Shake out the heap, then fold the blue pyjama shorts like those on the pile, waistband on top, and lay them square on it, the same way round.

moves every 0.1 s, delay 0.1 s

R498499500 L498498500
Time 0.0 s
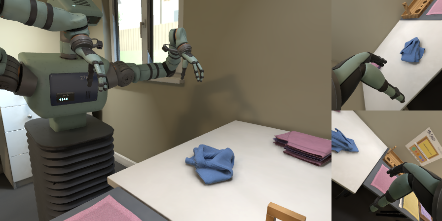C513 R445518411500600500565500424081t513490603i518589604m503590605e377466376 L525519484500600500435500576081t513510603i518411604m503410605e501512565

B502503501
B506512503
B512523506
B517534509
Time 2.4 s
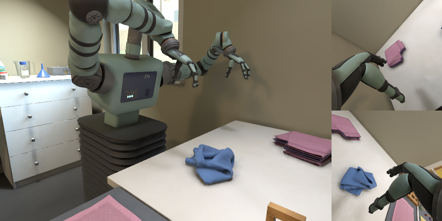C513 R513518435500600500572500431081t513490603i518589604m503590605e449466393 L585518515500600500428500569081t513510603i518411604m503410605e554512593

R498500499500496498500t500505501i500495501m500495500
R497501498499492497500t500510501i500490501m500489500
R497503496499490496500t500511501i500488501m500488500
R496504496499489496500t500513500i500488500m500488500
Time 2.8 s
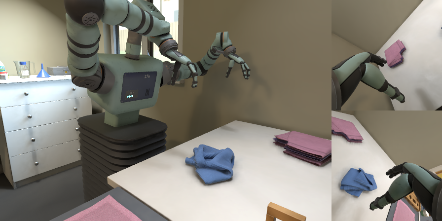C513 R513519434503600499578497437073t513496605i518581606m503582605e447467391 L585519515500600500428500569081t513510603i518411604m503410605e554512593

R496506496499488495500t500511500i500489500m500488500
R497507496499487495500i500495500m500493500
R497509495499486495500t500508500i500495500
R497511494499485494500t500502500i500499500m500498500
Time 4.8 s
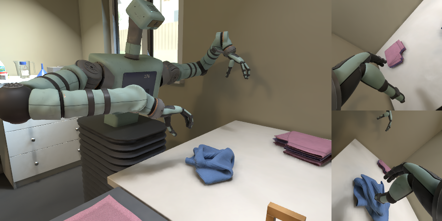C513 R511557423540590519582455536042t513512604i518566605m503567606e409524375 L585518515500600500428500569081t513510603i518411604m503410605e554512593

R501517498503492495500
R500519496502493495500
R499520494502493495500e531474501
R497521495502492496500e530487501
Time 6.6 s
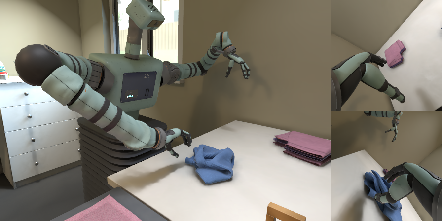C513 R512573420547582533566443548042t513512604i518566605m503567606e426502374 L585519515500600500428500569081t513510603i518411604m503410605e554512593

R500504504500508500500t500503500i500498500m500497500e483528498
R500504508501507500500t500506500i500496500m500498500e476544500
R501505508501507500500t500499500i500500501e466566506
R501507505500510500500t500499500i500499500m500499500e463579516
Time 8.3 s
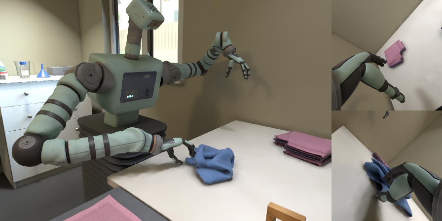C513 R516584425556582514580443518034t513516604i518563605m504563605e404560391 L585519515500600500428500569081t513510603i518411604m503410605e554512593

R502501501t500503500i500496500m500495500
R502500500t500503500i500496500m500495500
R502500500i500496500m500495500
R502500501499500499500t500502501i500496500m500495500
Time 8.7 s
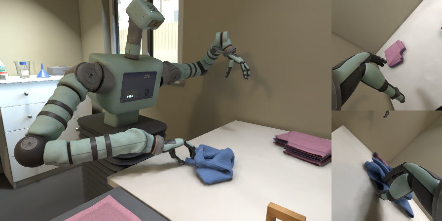C513 R517584425556582514580443518023t513521604i518558605m504557605e405561391 L585519515500600500428500569081t513510603i518411604m503410605e554512593

R502500501t500502501i500496500m500495500
R502500501t500503501i500496500m500495500
R502500501t500503500i500496500m500495500
R502501501t500504500i500496500m500494500
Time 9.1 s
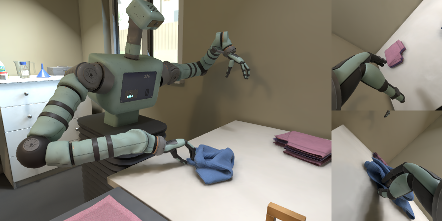C513 R518585426556582513580442519014t513525604i518553605m504551606e406562391 L585518515500600500428500569081t513510603i518411604m503410605e554512593

R502501500t500505500i500495500m500494500
R501500500i500495500m500494499
R501500501t499504500i500495500m500494499
Rt499504500i500495500m500494500
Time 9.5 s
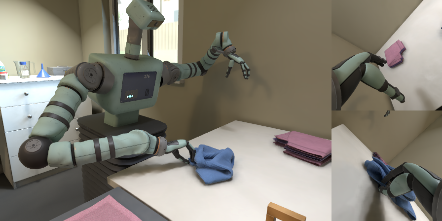C513 R519585426556582513580442519003t513530605i518548605m504545606e407563392 L585519515500600500428500569081t513510603i518411604m503410605e554512593

Rt499505500i500495500
Rt499503500i500494499m500495499
Rt499501499i500493498m500498498
Rt500510497m501493497
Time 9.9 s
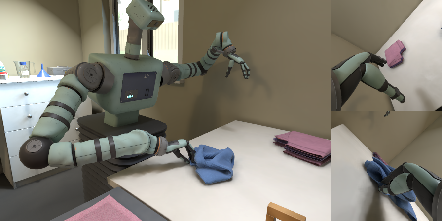C513 R520585426556582513579442519000t513531606i518544606m503543607e407563392 L585519515500600500428500569081t513510603i518411604m503410605e554512593

Rt502521492i498487495m501489495
R499500500t503531486i497481491m501486493
Rt504533483i498480489m502485491
hold
hold
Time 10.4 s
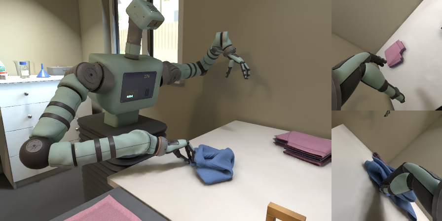C513 R520585426556582513579442519000t513532605i517541605m503542607e407563392 L585519515500600500428500569081t513510603i518411604m503410605e554512593

Rm502485492
hold
hold
R498496500500499500500
R496492500500498500500
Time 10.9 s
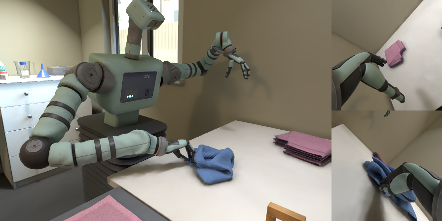C513 R520585426556582513579442519000t514533605i518541605m503542607e407563392 L585519515500600500428500569081t513510603i518411604m503410605e554512593

R495490500501498500500
R496488500500498500500
R496487500500497500500
R496486499
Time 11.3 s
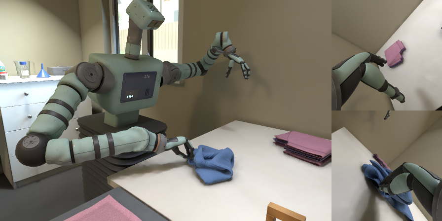C513 R518582426556582515579443521000t514533605i518541605m503542607e407559389 L585519515500600500428500569081t513510603i518411604m503410605e554512593

R496484498500498500500
R496483498500497500500
R497482499501497500500
R498481499502499500500
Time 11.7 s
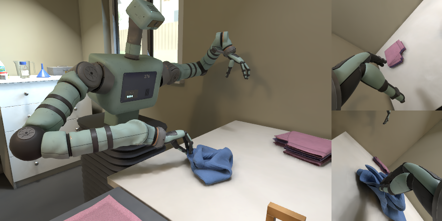C513 R517576425555582517578443524000t514533605i518541605m503542607e407552384 L585519515500600500428500569081t513510603i518411604m503410605e554512593

R498479498504501501500e502484492
R498476497506504502500e501485493
R499475496506505502500
R500474495507505502500
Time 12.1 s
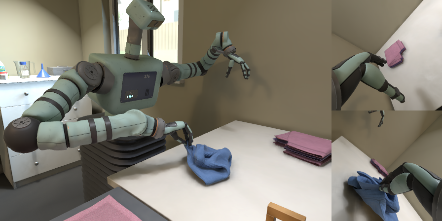C513 R517567424554582521580443519000t514533605i518541605m503541607e407545381 L585519515500600500428500569081t513510603i518411604m503410605e554512593

R502472494507505502500
R503470493507505502500
R503468492507506502500
R503467492507506502500
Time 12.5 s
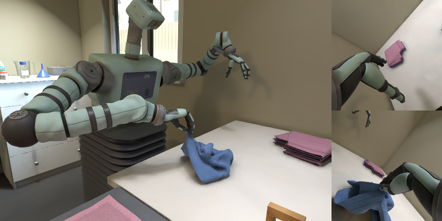C513 R518555422552581525583444507000t514534605i518542605m503540607e409540379 L585519515500600500428500569081t513510603i518411604m503410605e554512593

R503467492508506502500
R504466491508506502500
R504466491508506502500
R504466492508506502500
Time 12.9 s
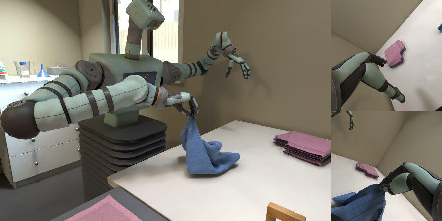C513 R520540418552580530585448493000t514534605i518542605m503540607e411533376 L585519515500600500428500569081t513510603i518411604m503410605e554512593

R504466493508507501500
R503466493509508500500
R503467493510509499500
R503467494510509498500
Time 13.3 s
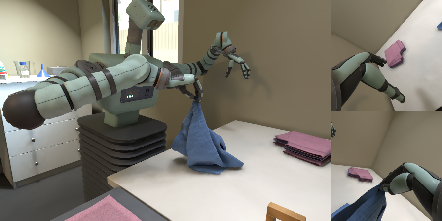C513 R522526414554577535584451477000t514534605i518542605m503540607e415527375 L585519515500600500428500569081t513510603i518411604m503410605e554512593

R503467494510509498500
R503467493510510498500e514495499
R503468493510510499500
R503468494510509499500
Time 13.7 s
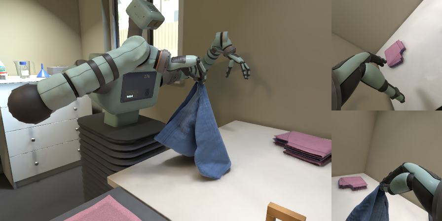C513 R524511411560570538579455458000t514534605i518542605m503540607e419524374 L585519515500600500428500569081t513510603i518411604m503410605e554512593

R503469495510508498500
R503469494509509498500
R502469494509509498500
R502470495509508498500
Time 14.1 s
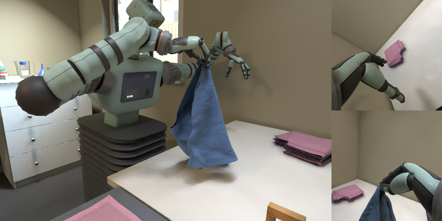C513 R526498409567563540571461442000t514534605i518541605m503540607e425518373 L585519515500600500428500569081t513510603i518411604m503410605e554512593

R502472495508508499500
R503473495508508499500
R503473495508507499500
R502474495507507499500
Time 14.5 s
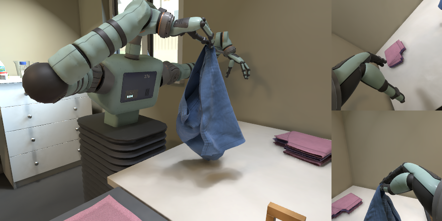C513 R528486406572557539563469429000t514534605i518541605m503540607e429511373 L585519515500600500428500569081t513510603i518411604m503410605e554512593

R501476496507507498500
R501477496507506498500
R501477496506506499500
R502479496506506499500e511489503
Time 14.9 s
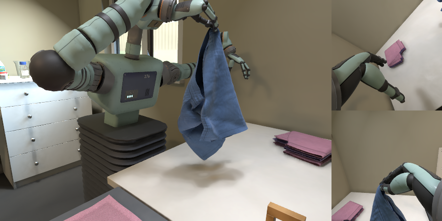C513 R530475404577551538555476420000t514534605i518541605m503540607e433504374 L585519515500600500428500569081t513510603i518411604m503410605e554512593

R502480497506505499500e511491503
R501482498505504499500e508490503
R499489499e506495502
Re502501500
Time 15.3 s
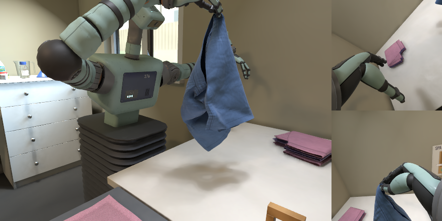C513 R531467402580547536549483415000t514534605i518542605m503540607e437499375 L585519515500600500428500569081t513510603i518411604m503410605e554512593

R498498500500501499500
hold
hold
hold
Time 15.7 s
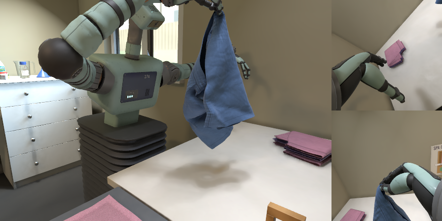C513 R531466402581547536548483414000t514534605i518542605m503540607e437498375 L585519515500600500428500569081t513510603i518411604m503410605e554512593

hold
hold
hold
hold
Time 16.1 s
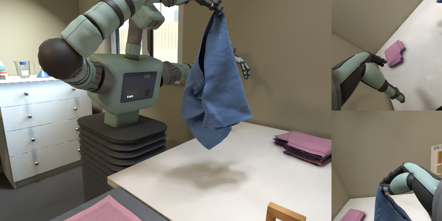C513 R531466402581547536548483414000t514534605i518542605m503540607e437498375 L585519515500600500428500569081t513510603i518411604m503410605e554512593

hold
hold
hold
hold
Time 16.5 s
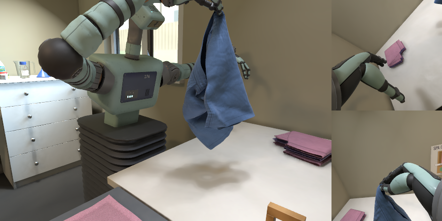C513 R531466402581547536548483414000t514534605i518542605m503540607e437498375 L585519515500600500428500569081t513510603i518411604m503410605e554512593

hold
hold
hold
hold
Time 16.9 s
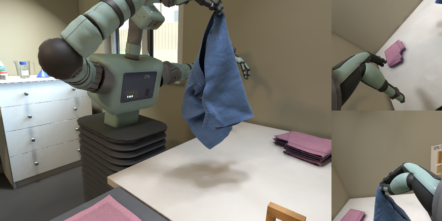C513 R531466402581547536548483414000t514534605i518542605m503540607e437498375 L585519515500600500428500569081t513510603i518411604m503410605e554512593

hold
hold
hold
hold
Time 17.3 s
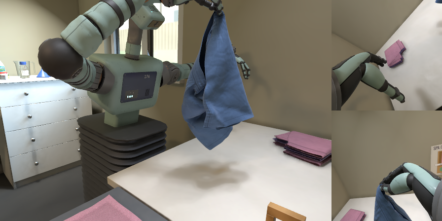C513 R531466402581547536548483414000t514534605i518542605m503540607e437498375 L585519515500600500428500569081t513510603i518411604m503410605e554512593

hold
hold
hold
hold
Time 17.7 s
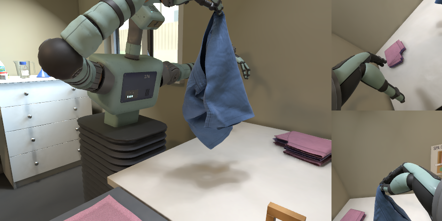C513 R531466402581547536548483414000t514534605i518542605m503540607e437498375 L585519515500600500428500569081t513510603i518411604m503410605e554512593

hold
hold
hold
hold
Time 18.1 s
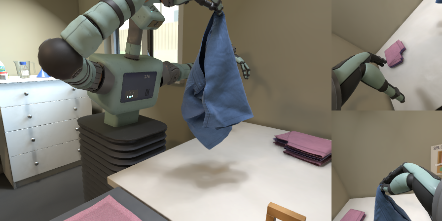C513 R531466402581547536548483414000t514534605i518542605m503540607e437498375 L585519515500600500428500569081t513510603i518411604m503410605e554512593

hold
hold
hold
hold
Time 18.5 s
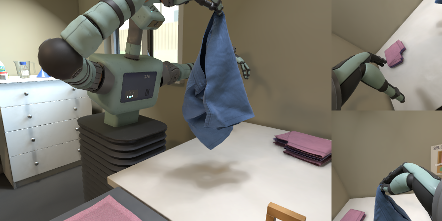C513 R531466402581547536548483414000t514534605i518542605m503540607e437498375 L585519515500600500428500569081t513510603i518411604m503410605e554512593

hold
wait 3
R516479483
R526468474
R493506507
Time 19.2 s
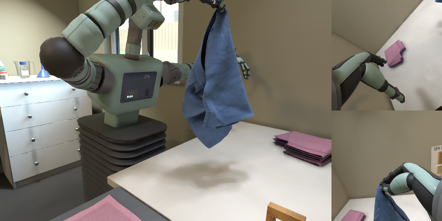C513 R534462399581547536548483414000t514534605i518542605m503540607e440497376 L585518515500600500428500569081t513510603i518411604m503410605e554512593

R451552546e462526488
R461536532500500500500e475520492
R513477483e516492504
R551442452e544472514
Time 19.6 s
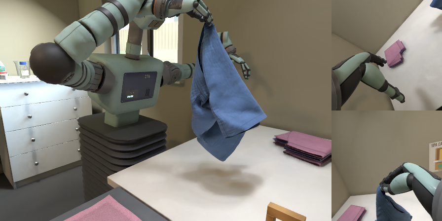C513 R525472407581546535547482414000t514534605i518542605m503540607e433501374 L585518515500600500428500569081t513510603i518411604m503410605e554512593

R522480482e516491505
R468537532e473519491
R447550545e463525489
R488501504
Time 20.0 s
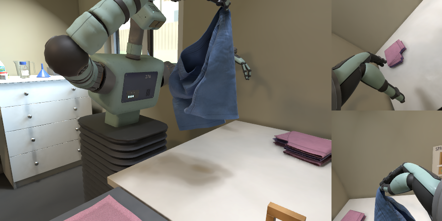C513 R532467403580547536548483414000t514534605i518542605m503540607e437498375 L587519515499600500428499569081t513510603i518411604m503410605e554512593

R541449459500500500500
R541458465
R490515513e490510496
R446555549e460527488
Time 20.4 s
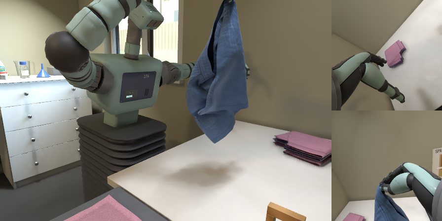C513 R538459396580547536548483414000t514534605i518542605m503540607e442494377 L585519515500600500428500569081t513510603i518411604m503410605e554512593

R461532530e476517493
R506484489
R526473477
R516488489
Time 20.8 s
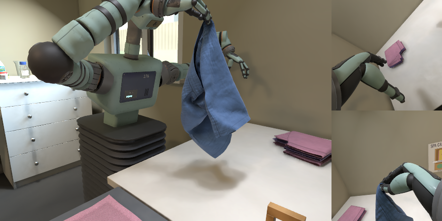C513 R527469405581546535547482414000t514534605i518542605m503540607e435499375 L584518515500600500428500569081t513510603i518411604m503410605e553512593

R503496498
hold
hold
hold
